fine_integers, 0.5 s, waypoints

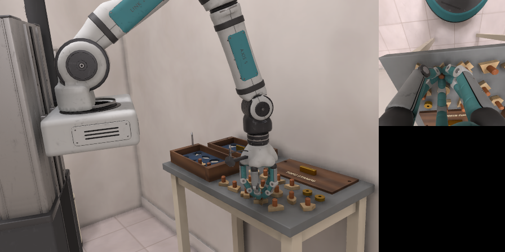R 492 1 33, 0 0 -100, 62 78 0, 11, tips 0 -13 147, 13 -4 147, 8 11 148, -8 11 147, -14 -5 147. Base. Camera 136 -840 463, 19 95 -24, 97 -21 -8
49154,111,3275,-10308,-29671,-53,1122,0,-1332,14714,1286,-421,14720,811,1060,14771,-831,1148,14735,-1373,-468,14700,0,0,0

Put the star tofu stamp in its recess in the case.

49164,125,3261,-10309,-29675,-61,0,0,-594,14279,248,-47,14168,80,90,14129,-135,200,14156,-362,-121,14146,-12,-10,0
